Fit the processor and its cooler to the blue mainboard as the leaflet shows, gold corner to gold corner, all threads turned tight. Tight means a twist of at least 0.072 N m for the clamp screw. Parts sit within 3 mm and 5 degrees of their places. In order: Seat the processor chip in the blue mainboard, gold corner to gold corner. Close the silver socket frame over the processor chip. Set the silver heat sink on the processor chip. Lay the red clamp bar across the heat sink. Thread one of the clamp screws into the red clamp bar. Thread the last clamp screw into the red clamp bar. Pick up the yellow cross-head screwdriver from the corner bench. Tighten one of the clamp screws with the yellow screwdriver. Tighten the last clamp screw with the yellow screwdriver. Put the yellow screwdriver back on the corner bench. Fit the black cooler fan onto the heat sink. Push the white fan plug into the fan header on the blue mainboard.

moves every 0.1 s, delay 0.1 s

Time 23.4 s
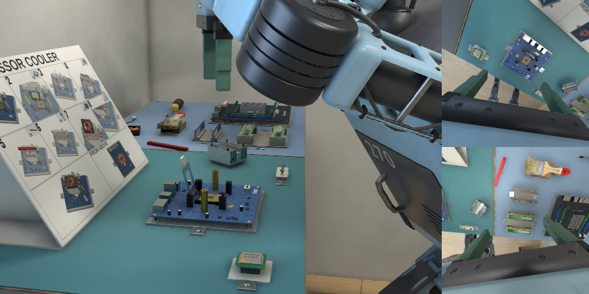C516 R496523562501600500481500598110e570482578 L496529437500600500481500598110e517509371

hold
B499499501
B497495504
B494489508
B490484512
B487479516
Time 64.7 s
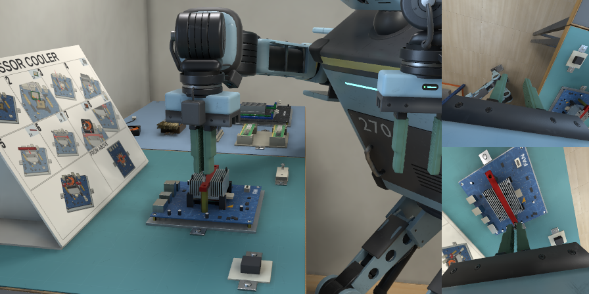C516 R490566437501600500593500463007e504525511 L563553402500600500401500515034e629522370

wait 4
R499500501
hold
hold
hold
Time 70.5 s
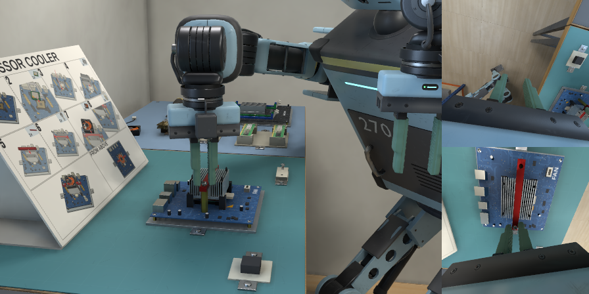C516 R490571437500600500599500517013e503524512 L563553402500600500401500515034e629522370

R500500500500497500500
R500500500500477500500
R500499501500455500500
R500499500499443500500e500498500
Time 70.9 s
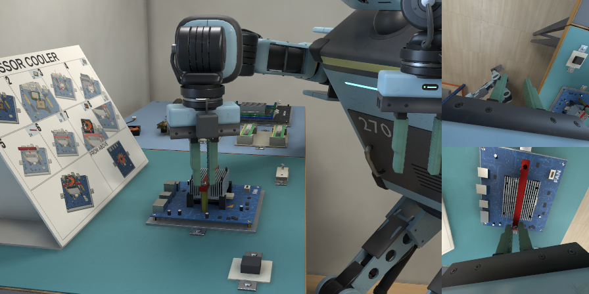C516 R490571437500600501595500530013e503525512 L563553402500600500401500515034e629522370

R500500500499440500500
R500500500499439501500
R500501500500439501500
R499500500500440501500
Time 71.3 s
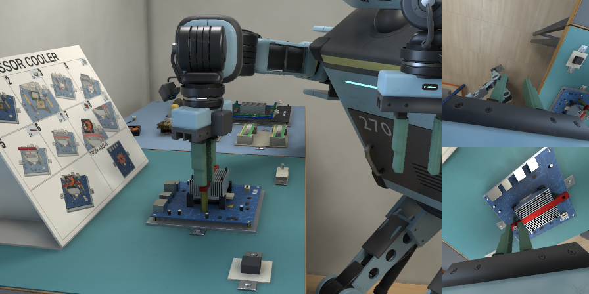C516 R490571437500600500539500592013e503525512 L563553402500600500401500515034e629522370

R500500500500440500500e500500501
R500500500499440500500
R500499500499439500500
R500499500499440501500e499498501
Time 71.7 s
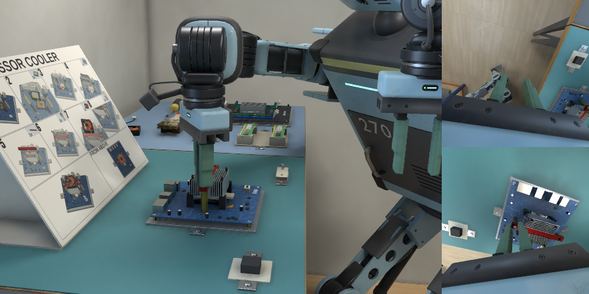C516 R490571437499600500453500588013e503526512 L563553402500600500401500515034e629523370

R500501500500440501500
R500500500500440501500
R501501500500440500500
R500500500499440500500e499499501
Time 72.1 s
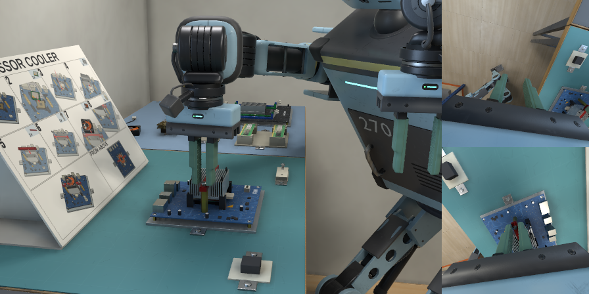C516 R490571437499600500402499519013e503526512 L563553402500600500401500515034e629522370

R500500500499442500500
R500499500499443501500
R501500500499443501500
R500501500500443501500e501499500
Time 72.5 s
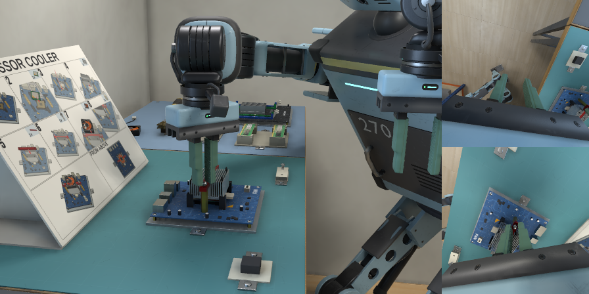C516 R490571437500600499422500437013e502526513 L563553402500600500401500515034e629522370

R500500500500442501500
R500499500499442501500
R500500500499442500500
R500500500500443500500e502499498
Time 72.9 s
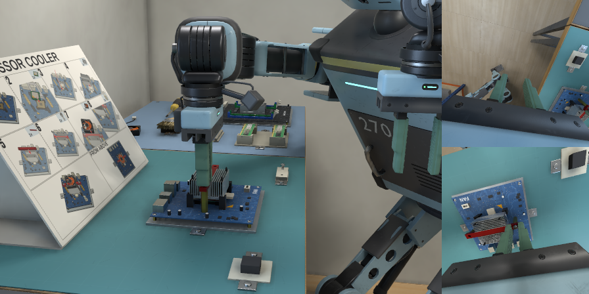C516 R491571437500600499496499400013e502527513 L563553402500600500401500515034e629522370

R500501500500443501500
R500500500499443501500
R500501500499443500500
R499500500499451500487e500497499
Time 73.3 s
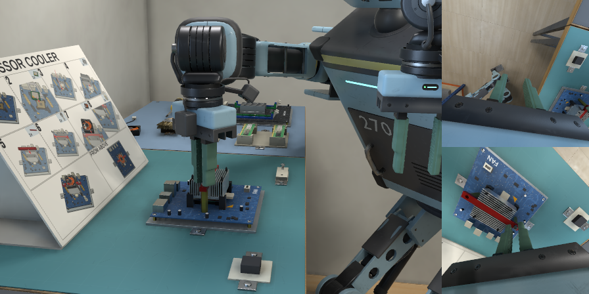C516 R491571437501600500572500430013e503527512 L563553402500600500401500515034e629522370

R500500500500473500500
hold
R500500500500499500500
hold
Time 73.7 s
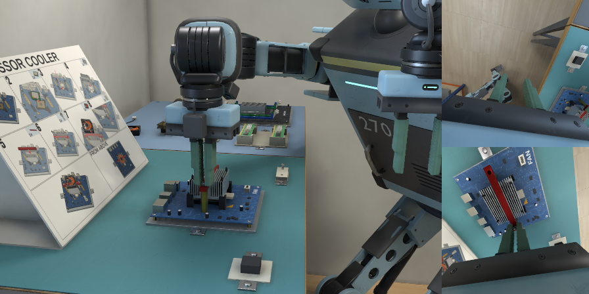C516 R490571437501600501595499469008e503526512 L563553402500600500401500515034e629522370

hold
R500500500500524500500
R500500500500547500500
R500500500500557500500
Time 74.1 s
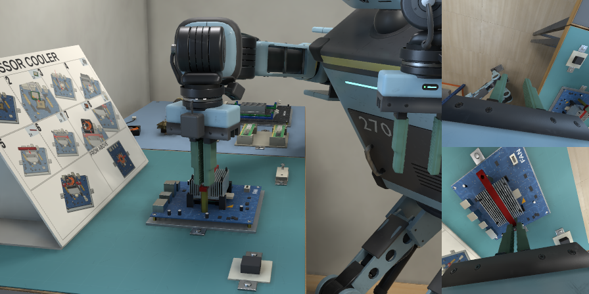C516 R490571437501600500585499448008e503527512 L563553402500600500401500515034e629522370

R500499500501557499500e500500502
R500499500501557499500
R500499500501557499500e500498500
R499499500501557500500
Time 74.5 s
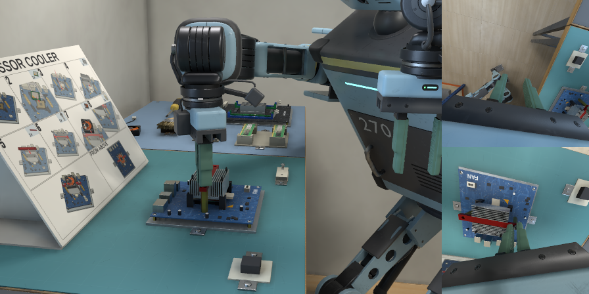C516 R491571437501600500518500402008e503527512 L563553402500600500401500515034e629522370

R499499500501558500500
R499499500500558500500e499497502
R499499500500558500500
R499499500501558500500
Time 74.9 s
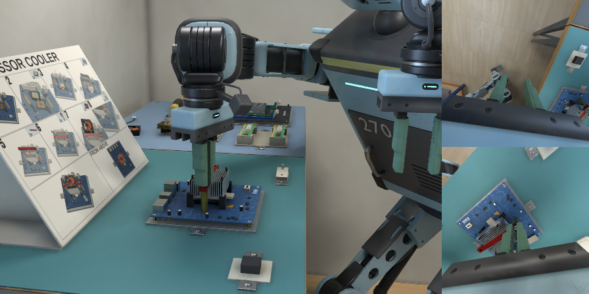C516 R490571437500600499438499422008e502527513 L563553402500600500401500515034e629522370

R499499500501557499500e501499501
R499499500500557499500
R499499500500559500500
R499499500501561500500e502497499
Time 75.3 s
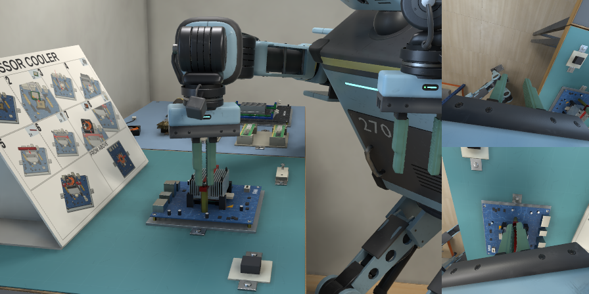C516 R490571437500600499400500495008e503526513 L563553402500600500401500515034e629522370

R499499501501560499500
R500499501501560499500
R500499501501561500500e500497500
R500499500501561500500
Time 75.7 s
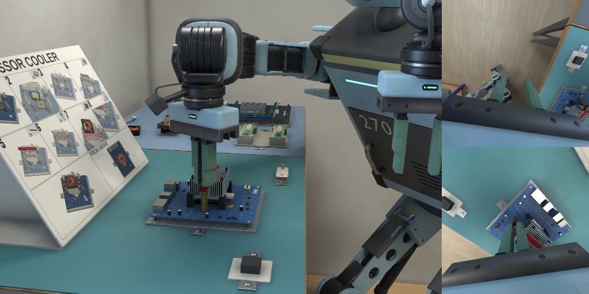C516 R490571437500600500434500575008e503526512 L563553402500600500401500515034e629521370

R500499500501561500500
R500499501500560499500e501497500
R500499501500560499500
R500499500501560500500
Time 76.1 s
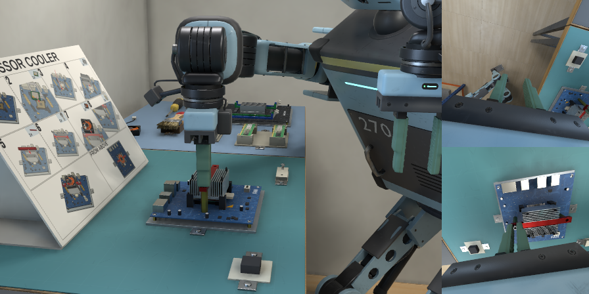C516 R490571437500600500517500599008e503525512 L563552402500600500401500515034e629522370

R500499500501561500500e501498498
R500499500501561499500
R500499500500560499500
R500499500500549500500
